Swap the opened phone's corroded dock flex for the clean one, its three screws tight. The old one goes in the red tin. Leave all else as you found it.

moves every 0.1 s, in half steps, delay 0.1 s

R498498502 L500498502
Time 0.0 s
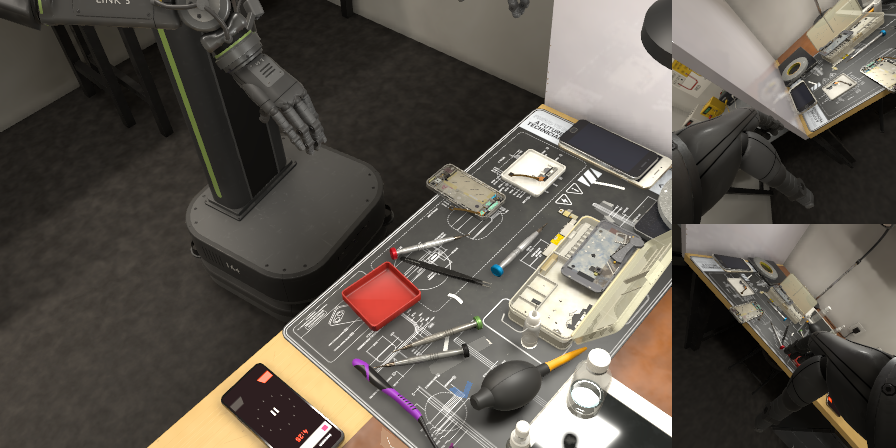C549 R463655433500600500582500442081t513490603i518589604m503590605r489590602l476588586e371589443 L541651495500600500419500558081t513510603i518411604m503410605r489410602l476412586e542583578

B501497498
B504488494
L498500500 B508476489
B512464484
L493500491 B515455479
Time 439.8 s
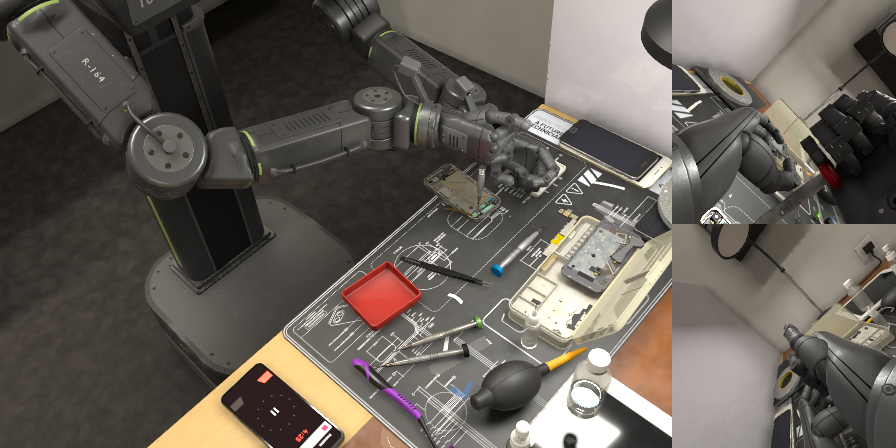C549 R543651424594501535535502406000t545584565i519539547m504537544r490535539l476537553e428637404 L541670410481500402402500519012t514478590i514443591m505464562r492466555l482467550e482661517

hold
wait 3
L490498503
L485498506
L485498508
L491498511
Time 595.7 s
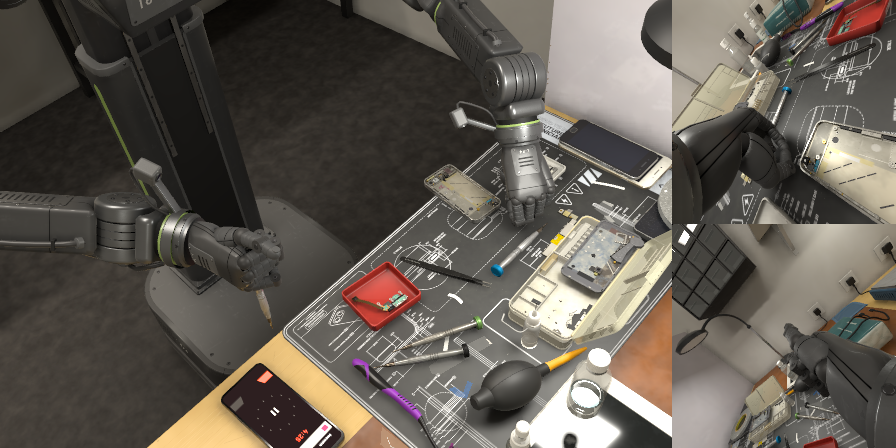C549 R471635368594504535535501406000t546584565i519539547m504538545r489535539l476537553e351614378 L541691415500600500488500599000t514467591i516458592m506463561r492466554l482467549e513642508

Lt501493497i501506496m500500497r500500498
Lr500500498l501499498
Lm500500497r500500498l500500498
Lr500500498l500500498
Lt501495497i500505497m500500498r500500498l500500498
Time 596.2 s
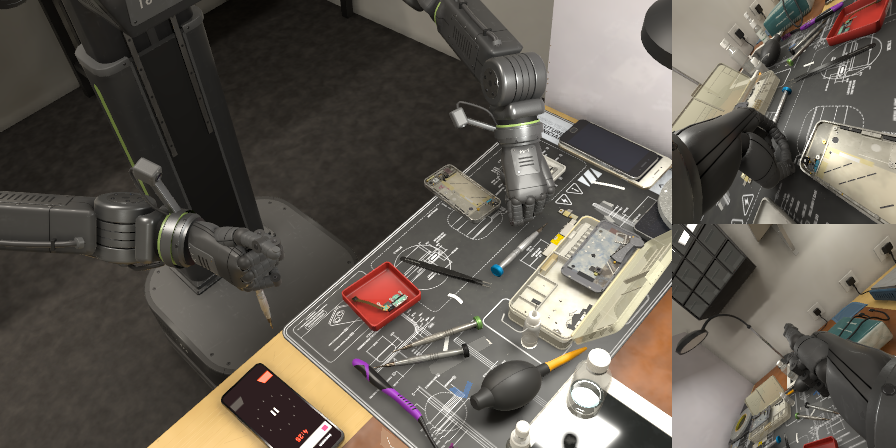C549 R471635368594504535535501406000t546584565i519539547m504538545r489535539l476537553e351614378 L541691415500600500488500599000t515466591i517458591m506463557r492466551l483466546e513642508

Lt501497498i500503498m500499498r500499498
Li500502499m500499500l500499499
Lt501497499m500500501r499499500l500499500
Lt500497498i500503498l500500501
Lt501496498i501504498
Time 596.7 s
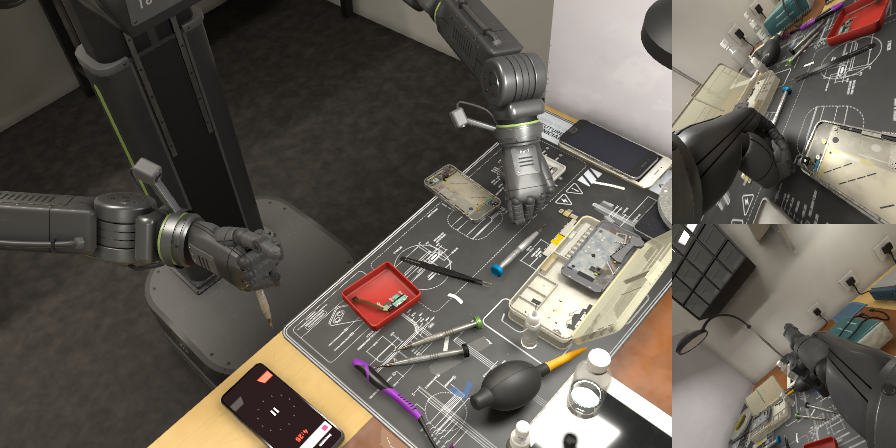C549 R471635368594504535535501406000t546584565i519539547m504538545r489535539l476537553e351614378 L541691415500600500488500599000t515466590i516458591m506462555r492465549l482466544e513642508

Lt501495498r500499500l501500500
Lt501495497i501505497m500500499r500499499l500499499
Lt501494497m500499498
Li501506497r500499498l500500499
Lt500498499i500502499l500500499
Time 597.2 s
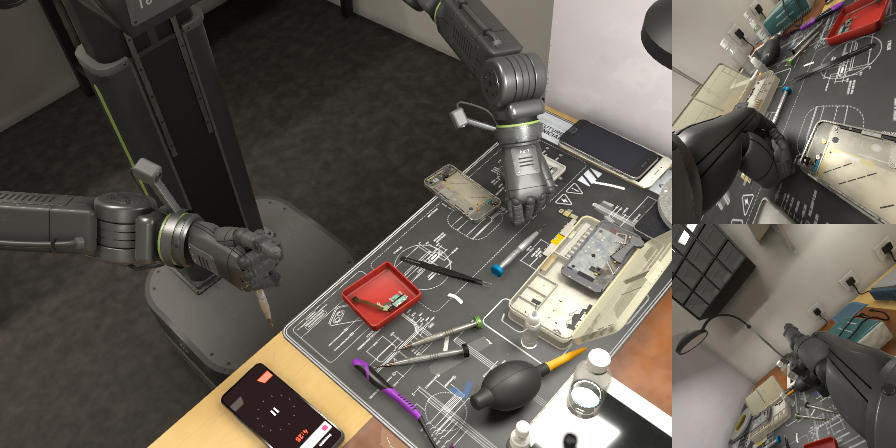C549 R471635368594504535535501406000t546584565i519539547m504538545r489535539l476537553e351614378 L541691415500600500488500599000t514466590i516458591m506463555r491465549l482465544e513642508

Lm500501501r500500501l500501500
Li501501499m500501502r500501502l500501501
Lm500501503l501501502
L498496502t501498499r500501502
L498492502
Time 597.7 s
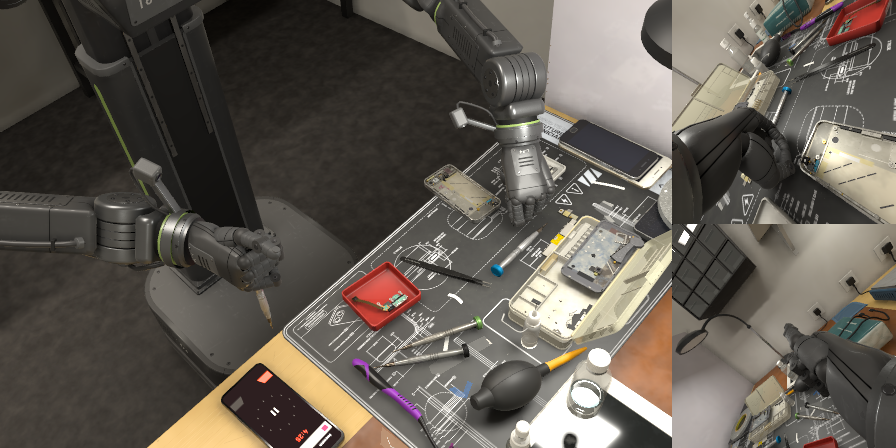C549 R471635368594504535535501406000t546584565i519539547m504538545r489535539l476537553e351614378 L541691415500600500488500599000t514467590i517458591m506463555r492465549l482466545e513642508

L498488502l500500501
L500484502
L500480502
L500480502
hold
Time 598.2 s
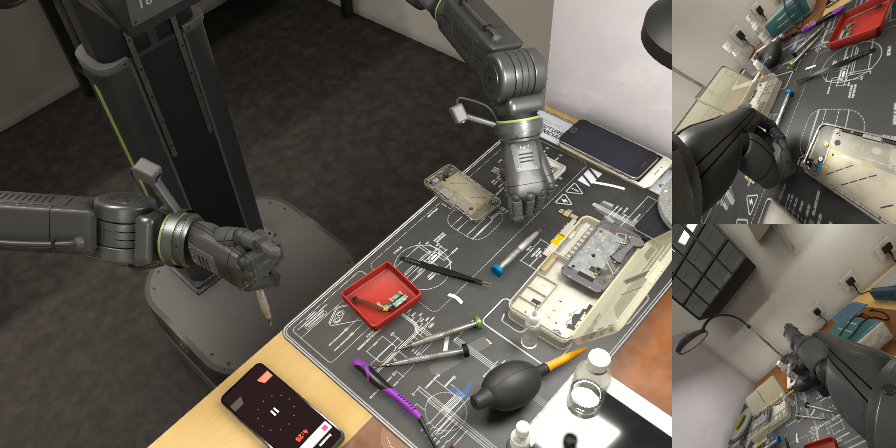C549 R471635368594504535535501406000t546584565i519539547m504538545r489535539l476537553e351614378 L541688415501600500488500599000t514467590i517458591m506463557r492465551l482466546e514641509

hold
hold
hold
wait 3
R509500507 L498458502t500499499i500501499m500500501e516484502
R520502514 L500422502t500504500i500496500m500500502r500500502l500500501
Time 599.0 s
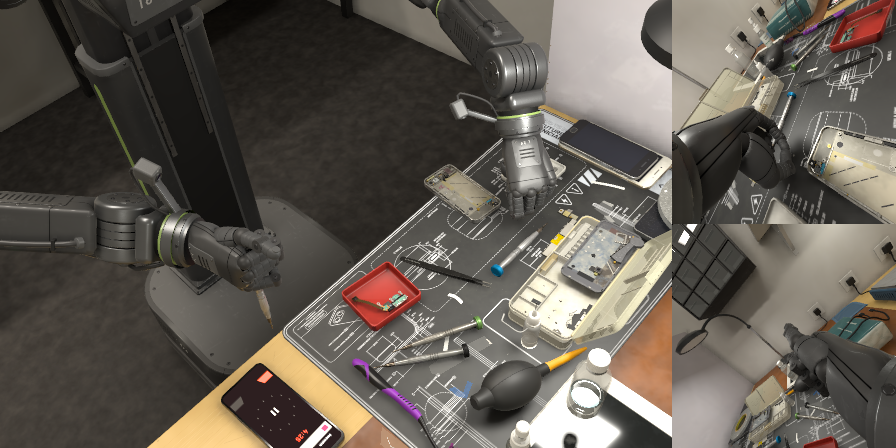C549 R471635368594504535535501406000t546584565i519539547m504538545r489535539l476537553e351614378 L541687415500600500488500599000t514467590i517458591m506463557r492465551l482466546e514641509

R533502520 L502422500496496504500t500510500i499489501m499500505r500501504
R539504526 L504448500491490509500t500512501i499485500l500500501
R546504529 L506470499484484516500i498488500m500500504l500500501
R548504531500500502500 L510474497476478521500t500504500i498494500r500500502l500500501
R550504531 L512476497473474525500l500500501
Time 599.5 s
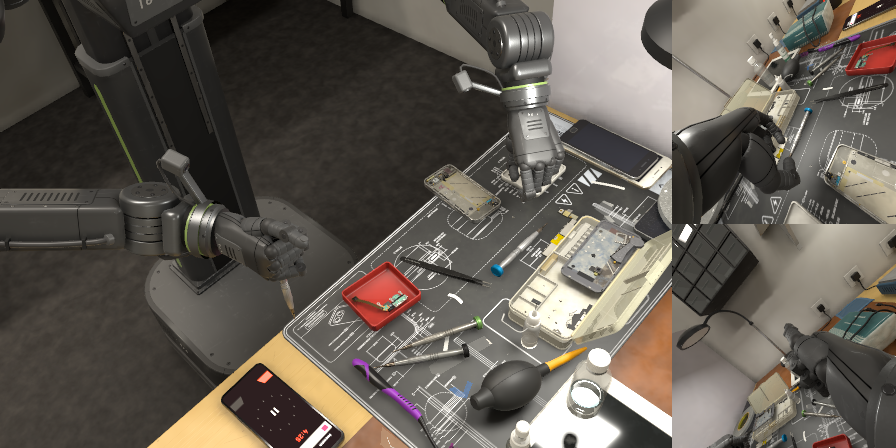C549 R479637372594504535535501406000t546584565i519539547m504538545r489535539l476537553e357617377 L541675415495600493482506598012t514478591i516443591m505463562r492466554l482466547e517638511

R550504531 L512478497473474525500i499501500l500500501
R550504531 L512480499473474527500l500500501
R550506531 L512480497473474527500l501501502
R550504531 L510482497473474527500
R550504531 L510484497473474527500
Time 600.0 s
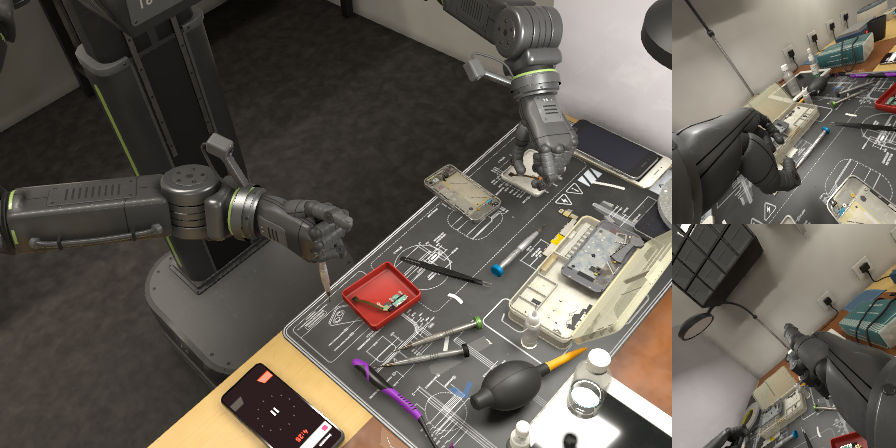C549 R490638378594505535535501406000t546584565i519539547m504538545r489535539l476537553e368622376 L544670413479594471461519590012t514478590i514443592m506463563r492466556l482467549e515641514

R550504531 L508488497473474527500
R550504531e556512500 L510488497473474529500
R548506529e557512502 L510490497473474529500
R548506529e557512504 L510492497473476529500
R548506529 L508494497473476527500
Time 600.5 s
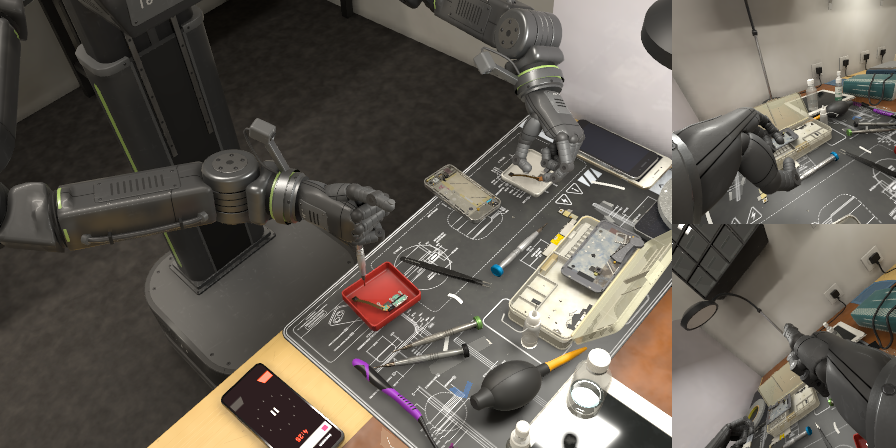C549 R501639384594505535535501406000t546584565i519539547m504538545r489535539l476537553e380625376 L546667411468580449440525576012t514478590i514443592m506463563r492466556l482467550e510646516

R550504531 L508496497473476527500
R550504531 L507496495473476529500
R550504531 L507498495473476529500
R548504529 L506500495473476529500
R548504529 L506500495471476529500
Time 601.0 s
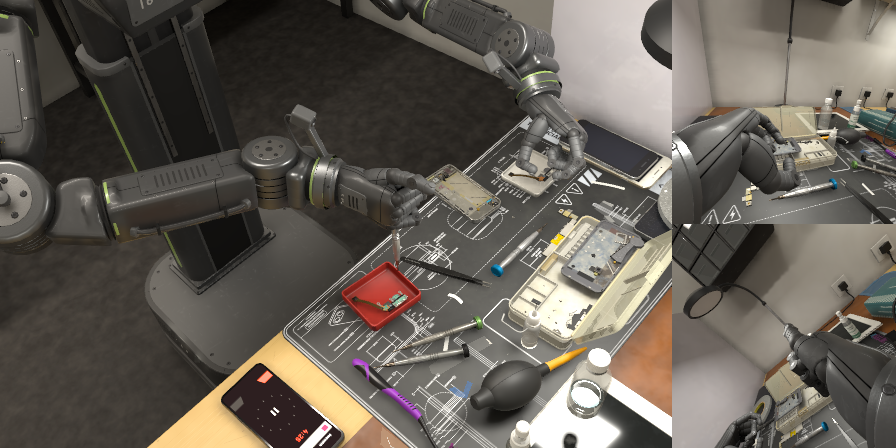C549 R512641390594505535535501406000t546584565i519539547m504538545r489535539l476537553e391628378 L547666409464560429423524559012t514478590i514443592m506463563r492466556l482467550e504650516

R548504529 L506502495471476529500
R550506531 L505504493471478529500
R550506531 L505506493471478527500
R548506531 L505506493471478527500
R548504529 L506508495471478527500
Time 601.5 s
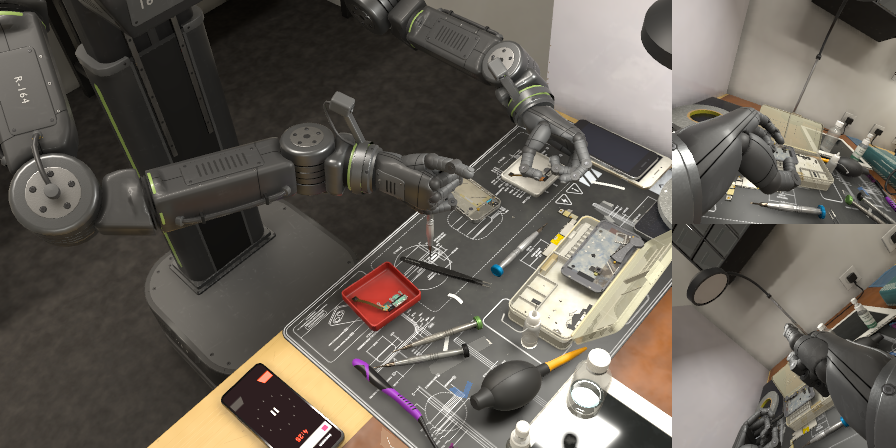C549 R523642397594505535535501406000t546584565i519539547m504538545r489535539l476537553e403631382 L549666407466536413410516541012t514478590i514443592m506463563r492466556l482467550e497655514

R548504529 L506510495471478527500
R547504527 L505512493469478528500
R545504527e551498526 L505514493469478526500
R539504524 L503512494474480523500
R533502520 L502510496480484516500
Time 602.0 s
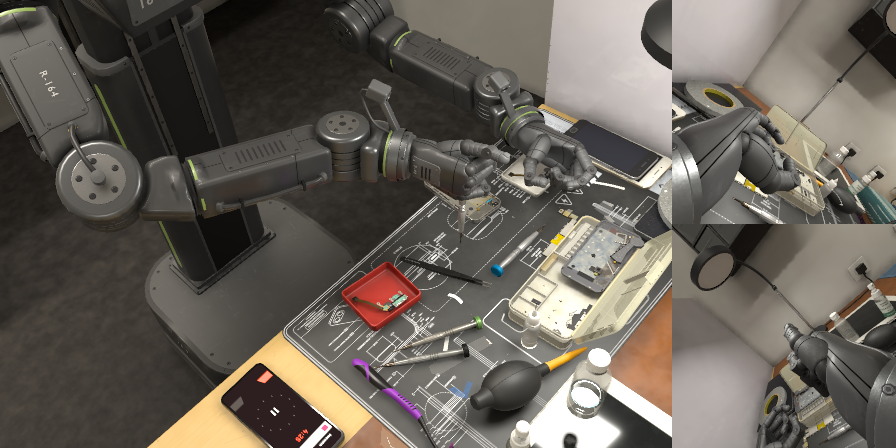C549 R533643403594505535535501406000t546584565i519539547m504538545r489535539l476537553e413632388 L551668406476509403403504524012t514478590i514443592m506463563r492466556l482467550e488659507

R520500514 L498506496487490510500
hold
hold
L498498500500500500500
hold
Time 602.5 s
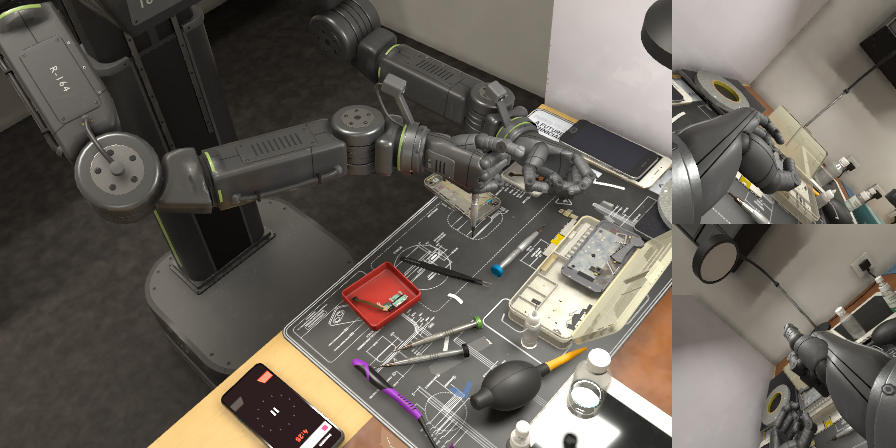C549 R537644405594505535535501406000t546584565i519539547m504538545r489535539l476537553e418632391 L551669405482500402402500518012t514478590i514443592m506463563r492466556l482467550e482660501

hold
hold
hold
L498496500
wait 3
R509502511 L489502493
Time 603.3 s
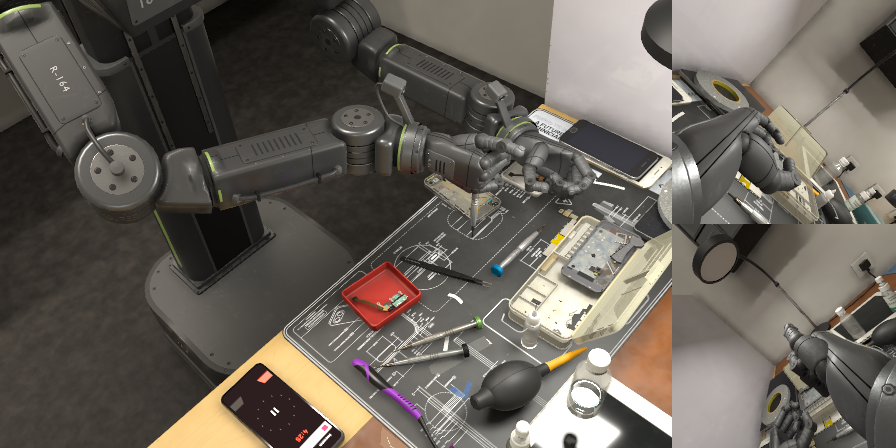C549 R537644405594505535535501406000t546584565i519539547m504538545r489535539l476537553e418632391 L551669405481501402402500519012t514478590i514443592m506463563r492466556l482467550e482660502

R523504526 L482506486
R545510545 L487508491
R559514562 L498508500
R564518565 L500508504
R555522558 L498508500
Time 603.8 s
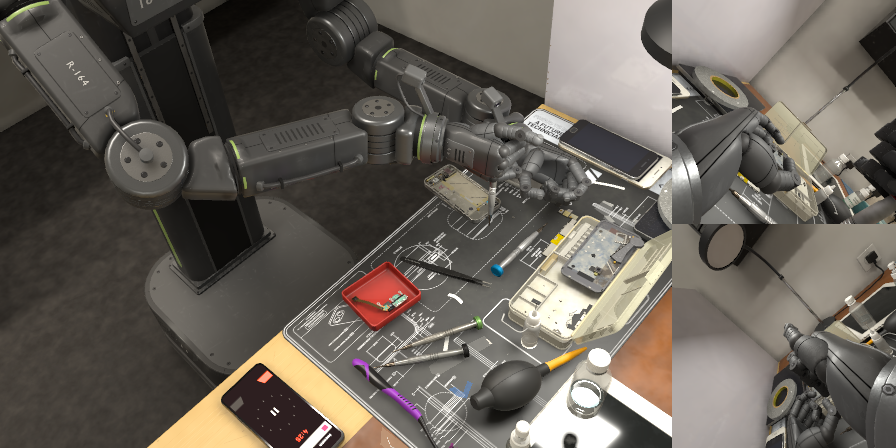C549 R545646412594505535535501406000t546584565i519539547m504538545r489535539l476537553e425633397 L550670404481501402402500519012t514478590i514443592m506463563r492466556l482467550e480660500

R541522544e546500553 L498504502
R525522529e533498541 L505502507
R514520519e521498528 L507500511
R505518509 L507498509
hold
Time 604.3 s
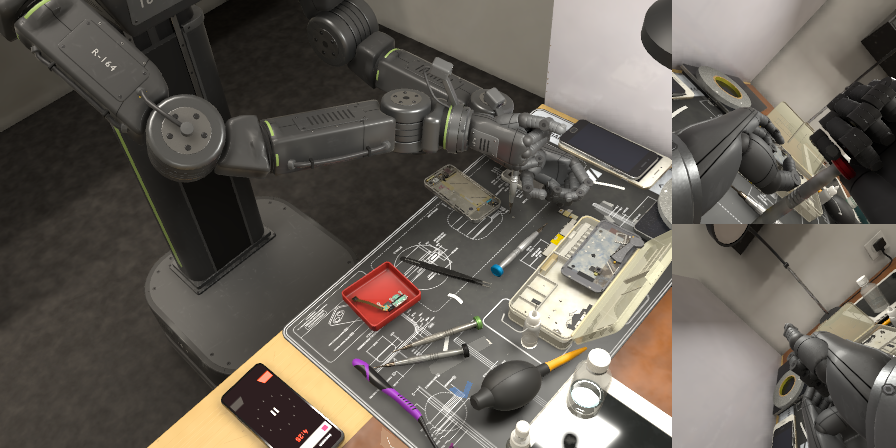C549 R553651420594505535535501406000t546584565i519539547m504538545r489535539l476537553e434634409 L551671405481501402402500519012t514478590i514443592m506463563r492466556l482467550e481660500

R498504502
hold
R498498500
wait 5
R498502500
R500504502
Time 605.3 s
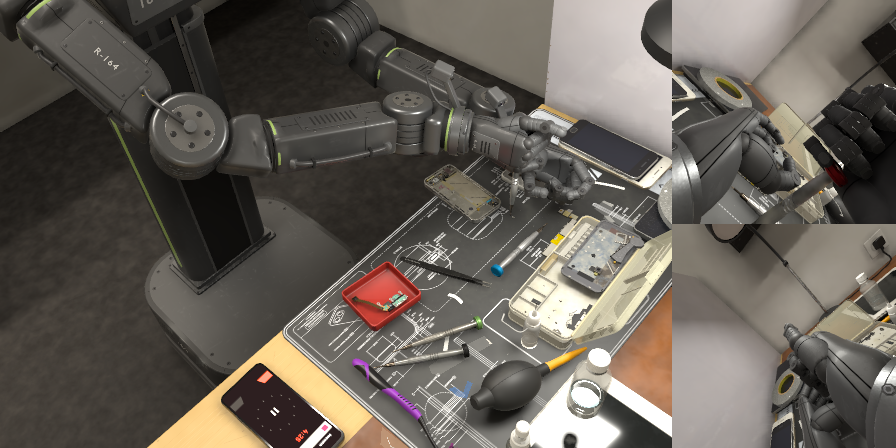C549 R553652420594505535535501406000t546584565i519539547m504538545r489535539l476537553e435634409 L552671405481501402402500519012t514478590i514443592m506463563r492466556l482467550e481660500

R500504502
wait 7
R498498500
hold
R500496500
hold
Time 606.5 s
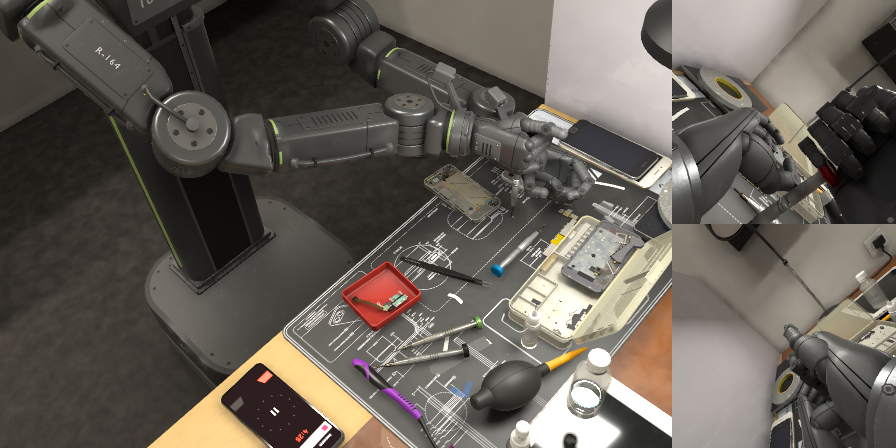C549 R554653420594505535535501406000t546584565i519539547m504538545r489535539l476537553e435634410 L552671405481501402402500519012t514478590i514443592m506463563r492466556l482467550e481660500

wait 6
R496500498
hold
hold
hold
R498498500
hold
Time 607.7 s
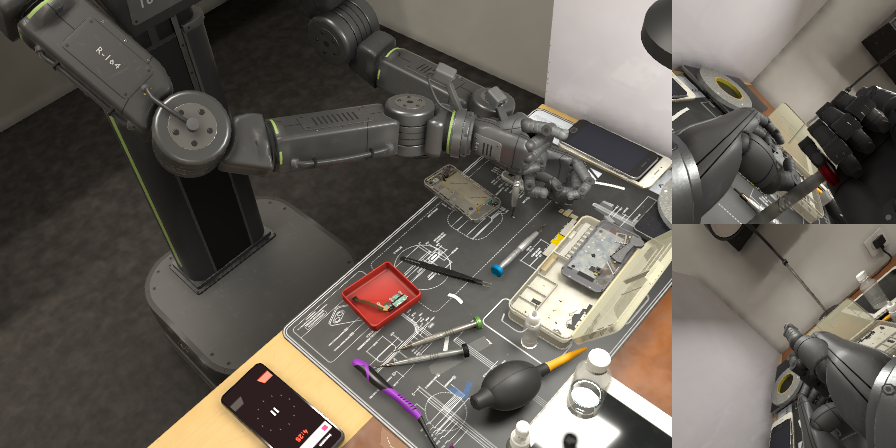C549 R554653420594505535535501406000t546584565i519539547m504538545r489535539l476537553e435634410 L552671405481501402402500519012t514478590i514443592m506463563r492466556l482467550e481660500

hold
hold
hold
hold
hold
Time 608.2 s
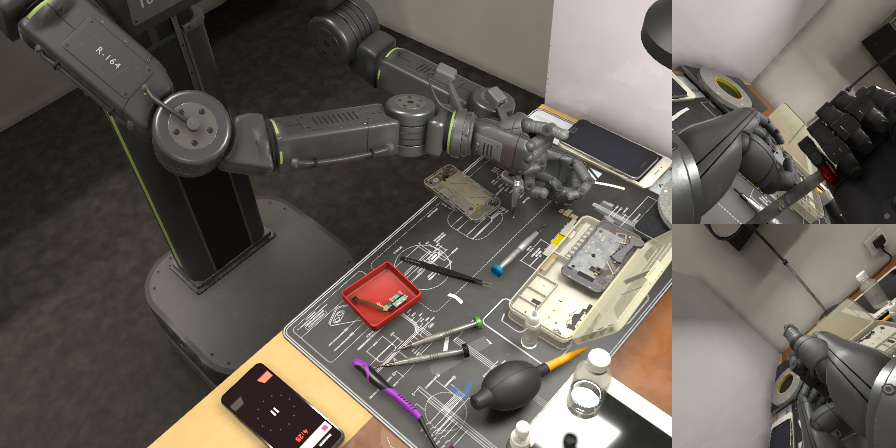C549 R554653420594505535535501406000t546584565i519539547m504538545r489535539l476537553e435634410 L552671405481501402402500519012t514478590i514443592m506463563r492466556l482467550e481660500

hold
R496496500
R496494500
R496492500
hold
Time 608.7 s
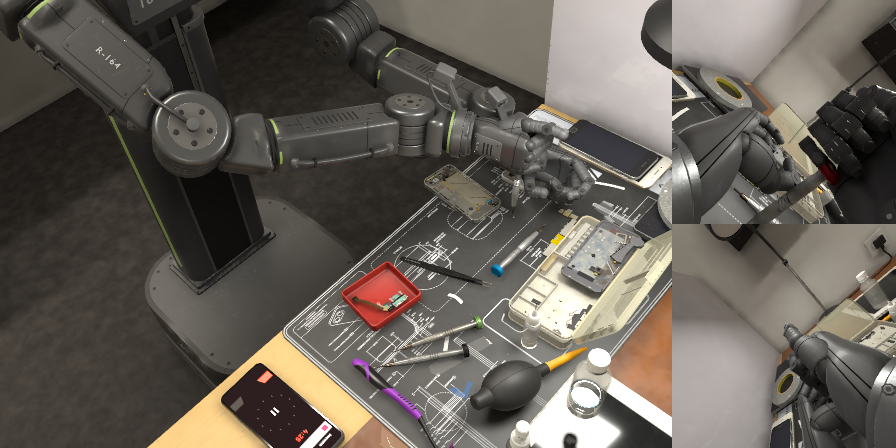C549 R554652420594505535535501406000t546584565i519539547m504538545r489535539l476537553e435634410 L552671405481501402402500519012t514478590i514443592m506463563r492466556l482467550e481660500

hold
hold
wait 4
R490488503 L492496503
R479480506498500498500 L482494504
R457478511 L461492511e488512538
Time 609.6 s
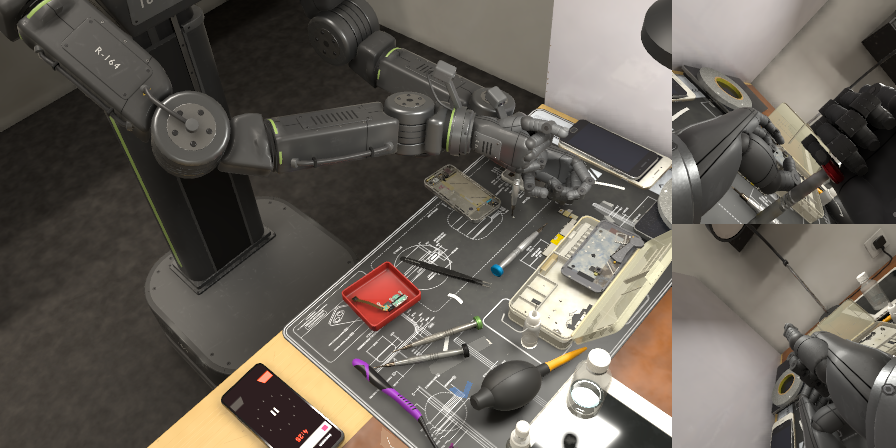C549 R553652420594505535535501406000t546584565i519539547m504538545r489535539l476537553e435634409 L551671405481501402402500519012t514478590i514443592m506463563r492466556l482467550e481660500

R438482517 L439492515e480516555
R432490518 L432492518
R437496515 L437492515
R451500512 L451494512
R465502508 L463496508
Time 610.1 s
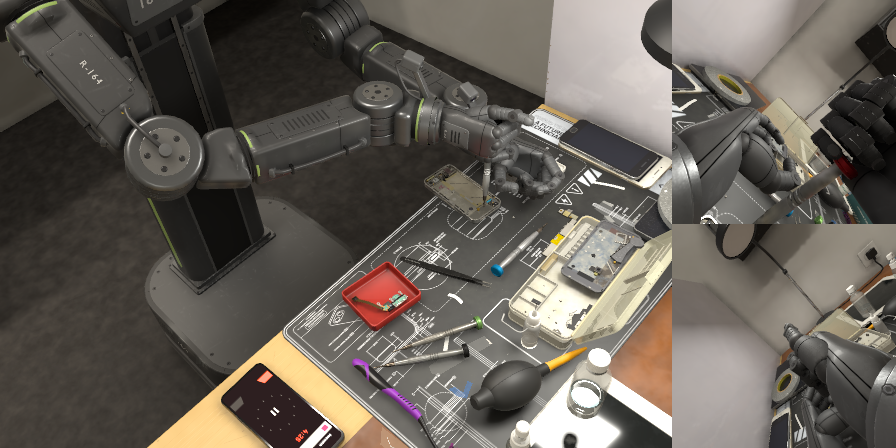C549 R542649423594505534534500406000t546584565i519539547m504538545r489535539l476537553e426637403 L541670408482501402402500518012t514478590i514443592m506463563r492466556l482467550e476663510

R475506507 L475498507
R483506506 L483496506
R488504503 L488498503
hold
hold
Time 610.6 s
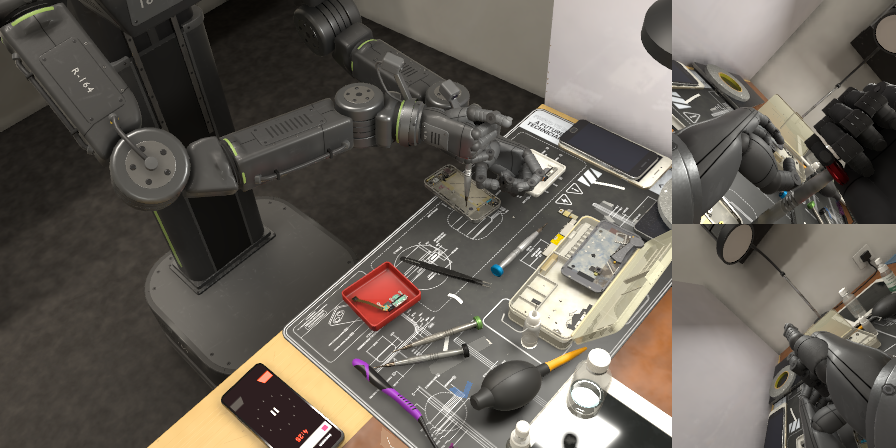C549 R537650424594505534535500406000t546584565i519539547m504538545r489535539l476537553e422640401 L536670409481501402402500519012t514478590i514443592m506463563r492466556l482467550e473664513

hold
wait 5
R498502500
R498504500
R498506500
R498506500
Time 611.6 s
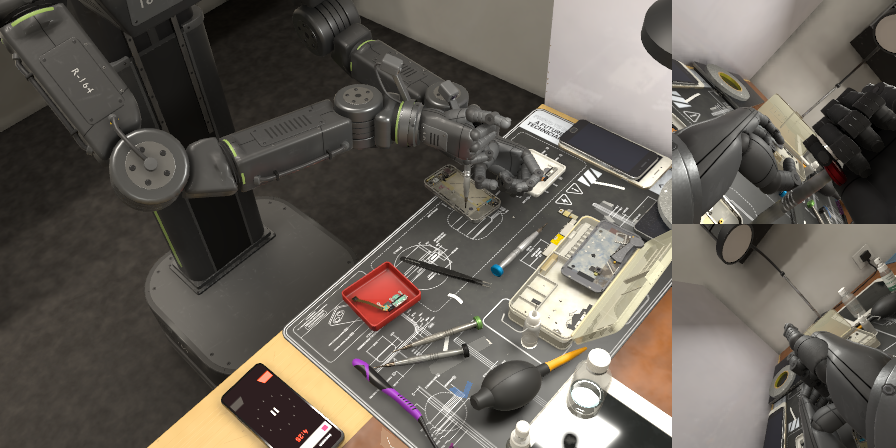C549 R537650425594504535535500406000t546584565i519539547m504538545r489535539l476537553e422640401 L535670409481501402402500519012t514478590i514443592m506463563r492466556l482467550e473664513

hold
hold
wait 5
R500498500
hold
R502496500
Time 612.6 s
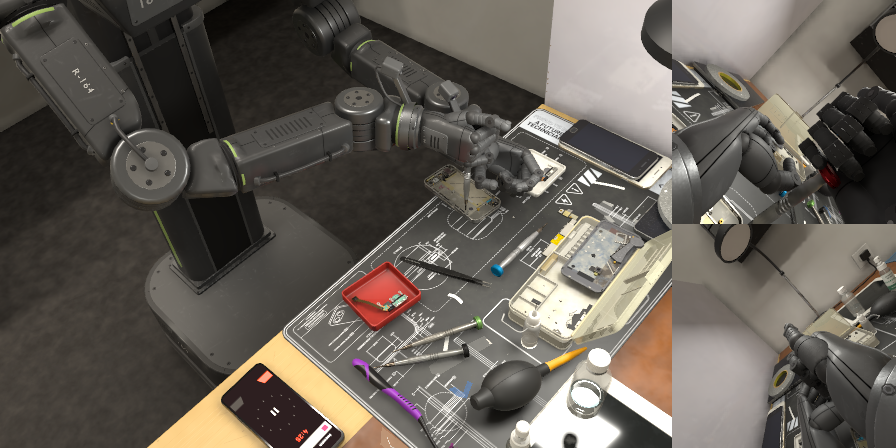C549 R537651424594505535535500406000t546584565i519539547m504538545r489535539l476537553e422640402 L535670409481501402402500519012t514478590i514443592m506463563r492466556l482467550e473664513

R502496498
R502496498e508492497
R502498498
hold
hold
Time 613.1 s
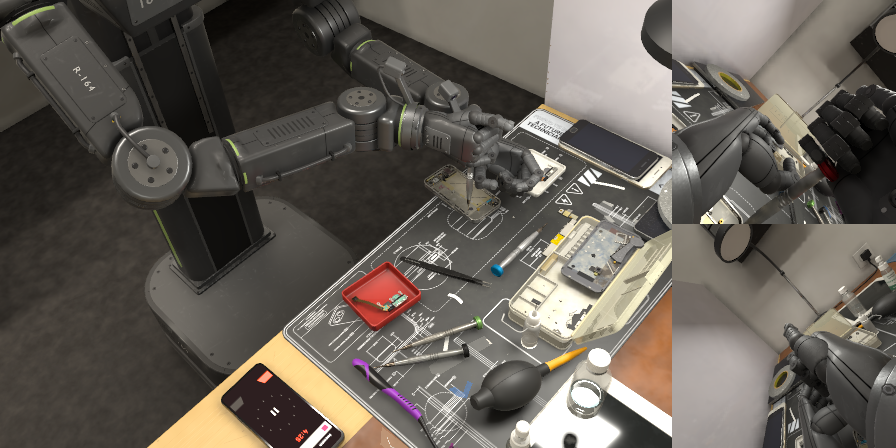C549 R538651424594504535535500406000t546584565i519539547m504538545r489535539l476537553e423639401 L535670409481501402402500519012t514478590i514443592m506463563r492466556l482467550e473664513

hold
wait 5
R494500501
hold
hold
R498498498
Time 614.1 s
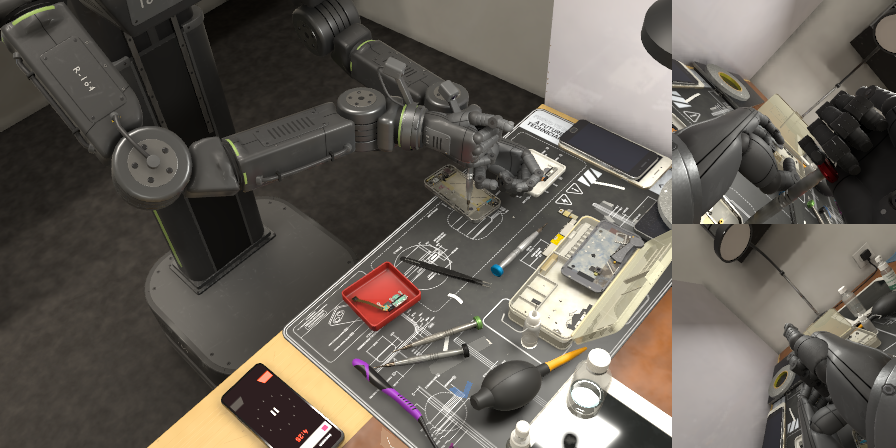C549 R538651424594505535535500406000t546584565i519539547m504538545r489535539l476537553e422639401 L535670409481501402402500519012t514478590i514443592m506463563r492466556l482467550e473664513

hold
hold
hold
R500498500
R502498502
hold
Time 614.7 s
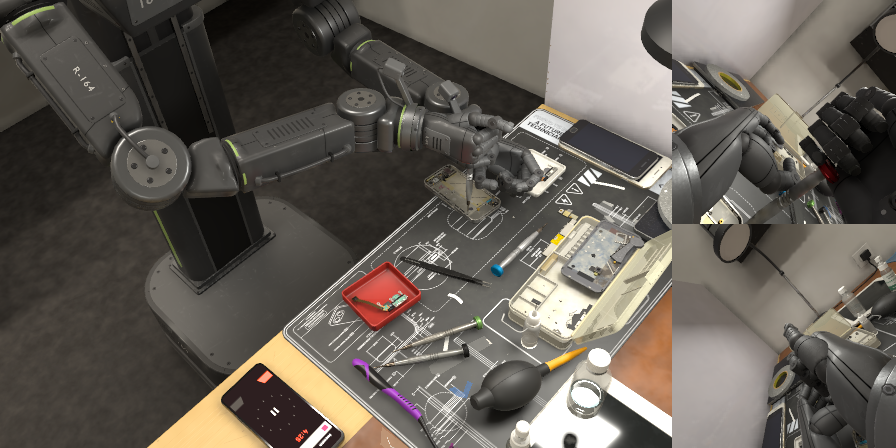C549 R538651424594505535535500406000t546584565i519539547m504538545r489535539l476537553e423639401 L535670409481501402402500519012t514478590i514443592m506463563r492466556l482467550e473664513

R502498502
hold
hold
hold
hold
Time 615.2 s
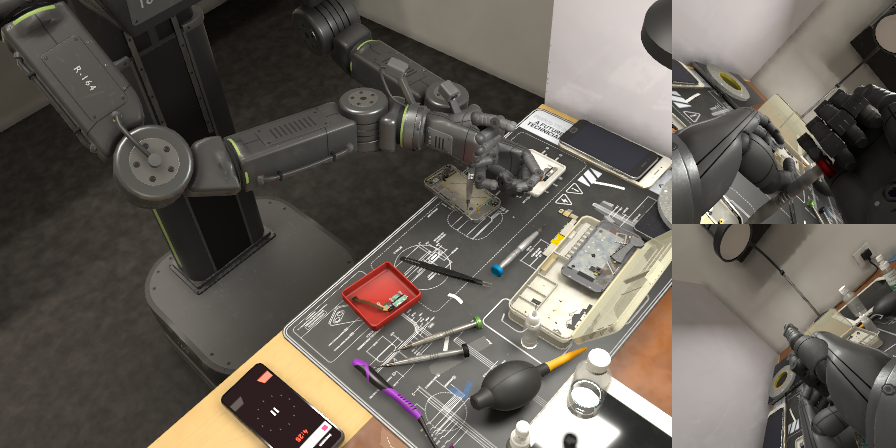C549 R539651424594505535535500406000t546584565i519539547m504538545r489535539l476537553e423639402 L535670409481501402402500519012t514478590i514443592m506463563r492466556l482467550e473664513

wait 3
R498496502
R498494502 L500498502
L509498505
R498496500 L519496508
L527496509
L529498509
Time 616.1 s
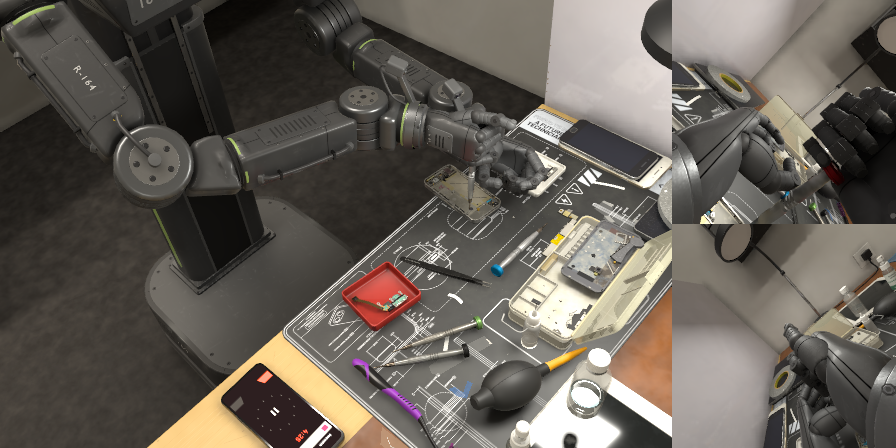C549 R539651424594505535535500406000t546584565i519539547m504538545r489535539l476537553e423639401 L538670410481501402402500519012t514478590i514443592m506463563r492466556l482467550e475663513

L521498506
hold
hold
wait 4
R496498498
R494498497
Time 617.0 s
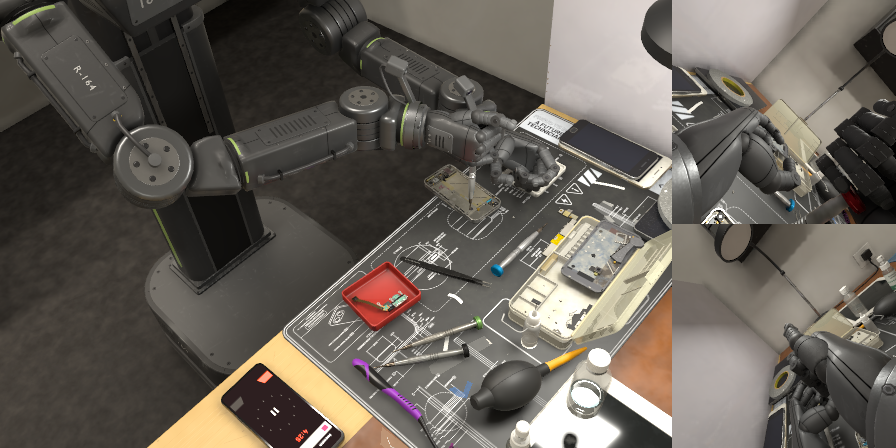C549 R539651424594505535535500406000t546584565i519539547m504538545r489535539l476537553e423639401 L541670411481501402402500519012t514478590i514443592m506463563r492466556l482467550e476663512

R494500497
R494502499
R496502500
hold
hold
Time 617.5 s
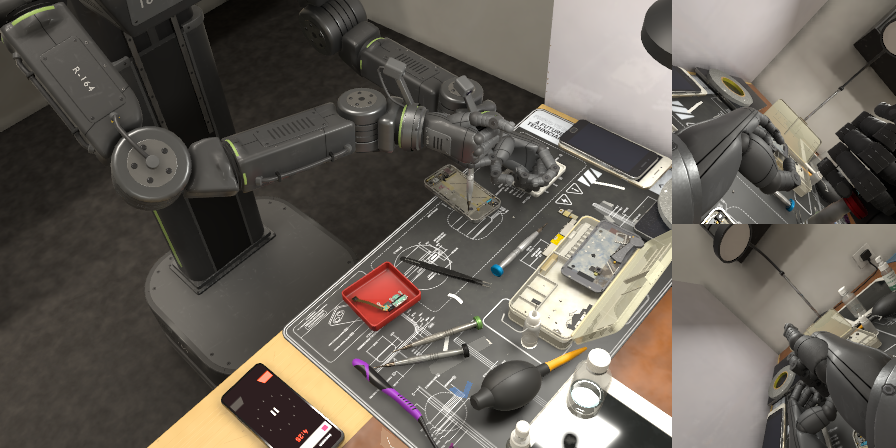C549 R538651423594505535535500406000t546584565i519539547m504538545r489535539l476537553e422639401 L541670411481501402402500519012t514478590i514443592m506463563r492466556l482467550e476663512

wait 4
R498498502
R500498502
R500498504
R502498504
hold
hold
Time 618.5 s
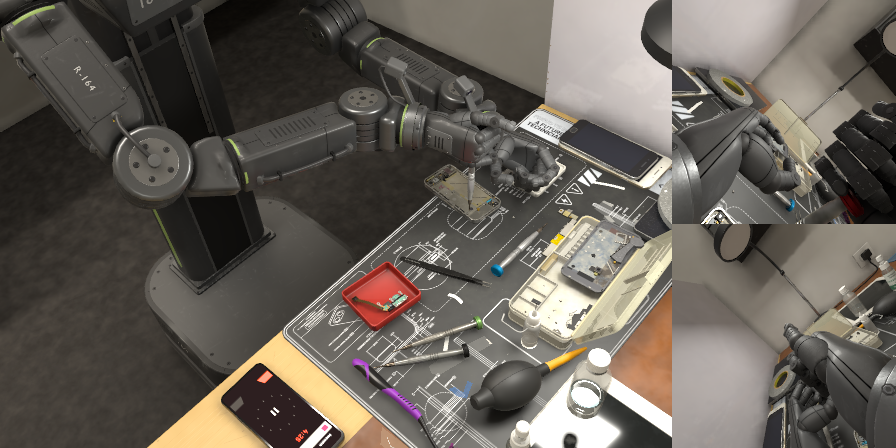C549 R539651424594505535535500406000t546584565i519539547m504538545r489535539l476537553e423639402 L541670411481501402402500519012t514478590i514443592m506463563r492466556l482467550e476663512

R498498502
hold
hold
hold
hold
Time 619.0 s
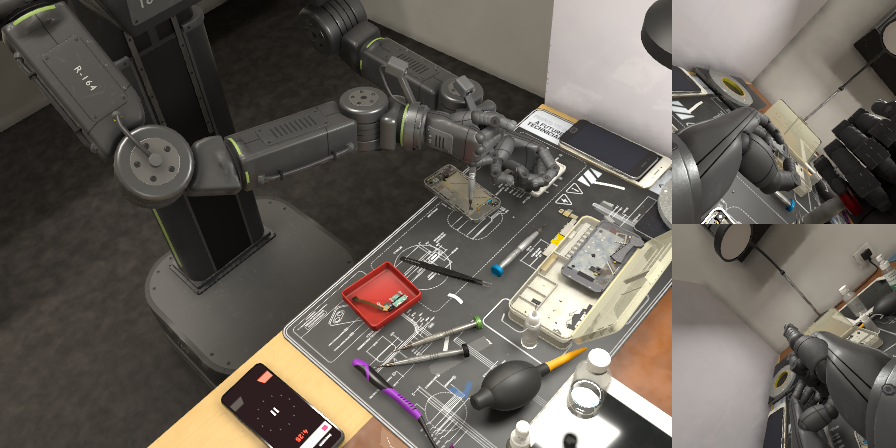C549 R539651424594505535535500406000t546584565i519539547m504538545r489535539l476537553e423639402 L541670411481501402402500519012t514478590i514443592m506463563r492466556l482467550e476663512

hold
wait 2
R496500498
hold
R498500500
R500498502
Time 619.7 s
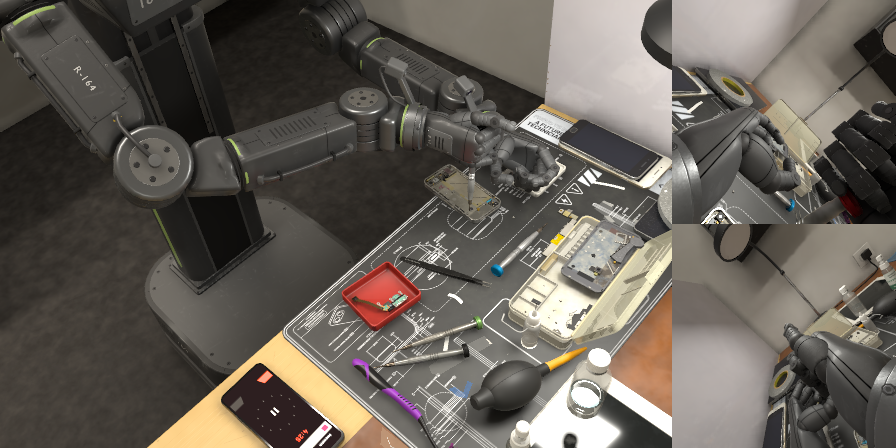C549 R539651424594505535535500406000t546584565i519539547m504538545r489535539l476537553e423639402 L541670411481501402402500519012t514478590i514443592m506463563r492466556l482467550e476663512

R502498504
R502498504
hold
hold
hold
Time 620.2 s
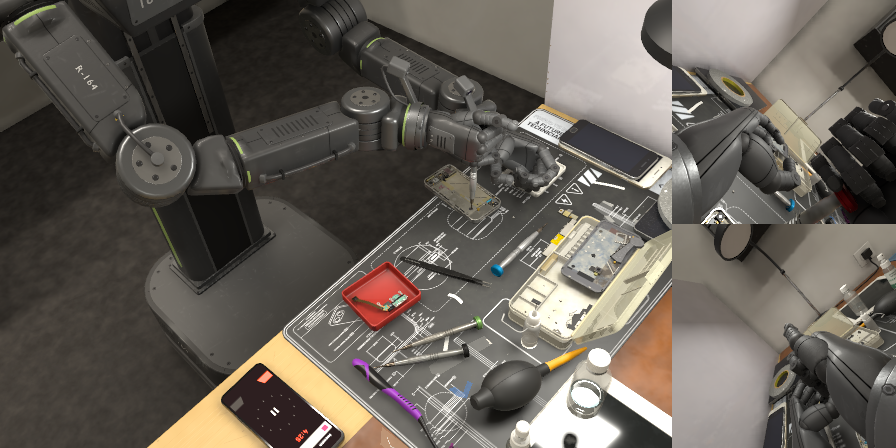C549 R539651424594505535535500406000t546584565i519539547m504538545r489535539l476537553e424639402 L541670411481501402402500519012t514478590i514443592m506463563r492466556l482467550e476663512

hold
hold
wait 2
R496498498
hold
R498498500
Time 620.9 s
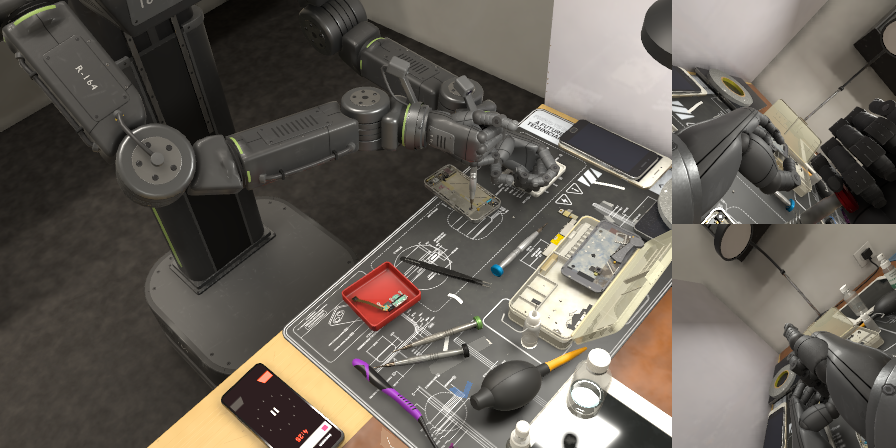C549 R539651424594505535535500406000t546584565i519539547m504538545r489535539l476537553e424639402 L541670411481501402402500519012t514478590i514443592m506463563r492466556l482467550e476663512

R500498504
R503498506
hold
hold
hold
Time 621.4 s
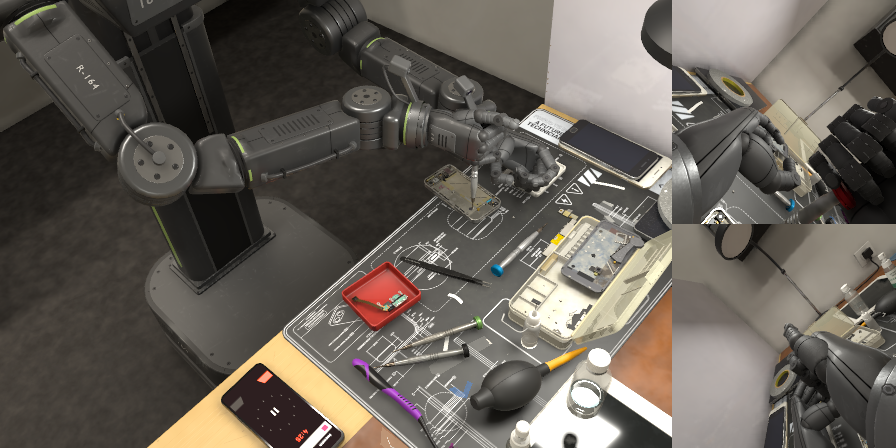C549 R540651425594505535535500406000t546584565i519539547m504538545r489535539l476537553e424639403 L541670411481501402402500519012t514478590i514443592m506463563r492466556l482467550e476663512

hold
hold
hold
hold
R498498500
